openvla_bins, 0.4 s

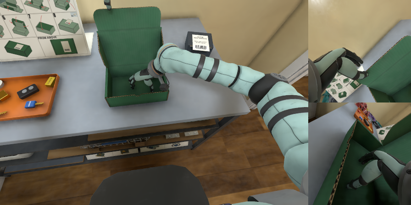R -51 -60 578, -3 50 86, -97 -21 9, 71, tips 12 -3 104, 17 80 106, 3 80 104. L -124 -278 368, -5 34 94, 15 93 -33, 27, tips 13 -20 105, 17 -59 106, 4 -59 106. Base. Head -8 50. Camera 1304, 2 -50 -86

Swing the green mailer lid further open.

128 128 128 128 128 128 220 128 128 128 129 129 127 128 128 129 127 143 149 128 129 129 24 128 123 128 128 134 128 128 133 128 128 128 128 128 128
